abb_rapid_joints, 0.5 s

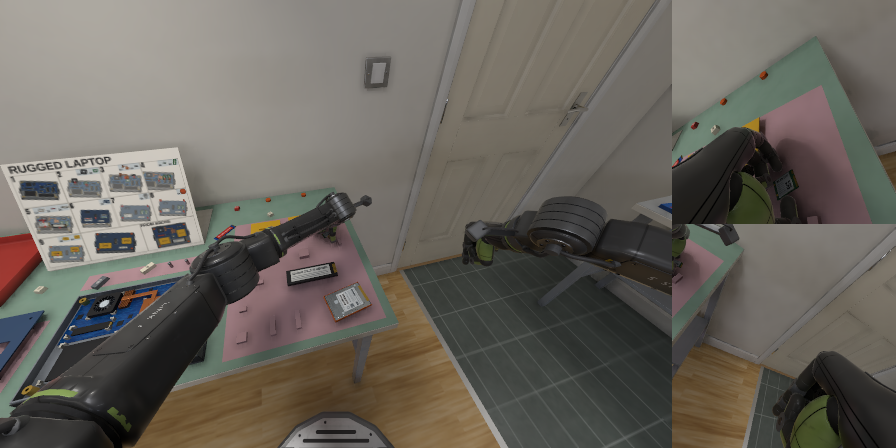R joints 92 78 -90 128 -117 70 -125, 430 -303 913, -3 -1 -100, 100 -1 -3, 0, tips 21 44 80, 17 48 125, 6 43 75, -10 41 66, -22 38 60. L joints 69 -2 -75 48 28 -81 83, 647 32 775, 0 1 -100, -85 -53 0, 16, tips 17 -25 106, 17 -69 107, 6 -44 74, -10 -40 66, -21 -39 59. Torso joints 345. Base. Head 0 42. Camera 105 -2 1320, 74 0 -67, 0 -100 0
T_ROB_R: MoveAbsJ [91.8,77.8,-89.8,127.7,-117.1,69.8,-125.0], vmax, fine, tool0;
T_ROB_R: g_MoveTo 0.0;
T_ROB_R: Set_thumb [21.0,44.2,80.4];
T_ROB_R: Set_index [17.1,48.1,124.6];
T_ROB_R: Set_middle [6.1,43.4,74.6];
T_ROB_R: Set_ring [-10.0,40.6,65.8];
T_ROB_R: Set_little [-21.9,38.3,59.7];
T_ROB_L: MoveAbsJ [69.4,-1.6,-75.3,47.5,27.9,-81.3,83.0], vmax, fine, tool0;
T_ROB_L: g_MoveTo 16.4;
T_ROB_L: Set_thumb [17.0,-25.0,106.2];
T_ROB_L: Set_index [17.3,-69.1,107.0];
T_ROB_L: Set_middle [5.6,-43.6,74.1];
T_ROB_L: Set_ring [-9.9,-39.7,65.8];
T_ROB_L: Set_little [-20.9,-39.3,59.1];
Set_torso [344.8];
Set_base [0.0,0.0,0.0];
Set_head [0.0,42.1];

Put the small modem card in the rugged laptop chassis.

T_ROB_R: Set_thumb [21.1,44.4,79.9];
T_ROB_R: Set_index [17.0,47.9,124.8];
T_ROB_R: Set_middle [6.1,43.2,74.8];
T_ROB_R: Set_ring [-10.1,40.2,66.4];
T_ROB_R: Set_little [-21.8,38.2,60.3];
T_ROB_L: MoveAbsJ [69.3,-1.7,-75.4,47.3,28.1,-81.2,83.0], vmax, fine, tool0;
T_ROB_L: g_MoveTo 9.7;
T_ROB_L: Set_thumb [17.0,-29.9,106.2];
T_ROB_L: Set_index [17.3,-63.7,107.7];
T_ROB_L: Set_ring [-9.5,-39.9,66.0];
T_ROB_L: Set_little [-21.3,-39.3,59.6];
Set_base [0.0,0.1,0.0];
